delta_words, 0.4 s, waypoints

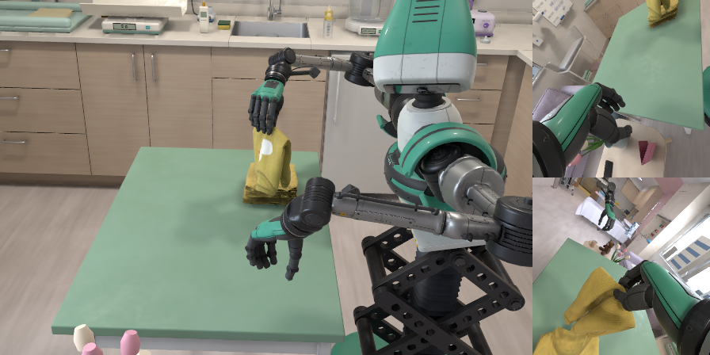R 23 605 1461, -10 94 -34, -27 -35 -90, 0, tips 21 46 121, 19 62 126, 4 55 124, -13 52 122, -28 54 109. L 43 663 918, 1 100 0, 62 0 -78, 39, tips 15 -20 124, 21 -74 125, 4 -74 125, -12 -75 122, -27 -76 109. Base. Camera 850, 1 46 89, 100 -3 0

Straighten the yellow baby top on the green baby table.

R right 6 down 1 away 11 tipnear 4 ccw 13 tipleft 1t498519489i501480493m501495497r500500500l500500500 L right 0 open 1t500500500m500500500r500500500l500500500 B500500500
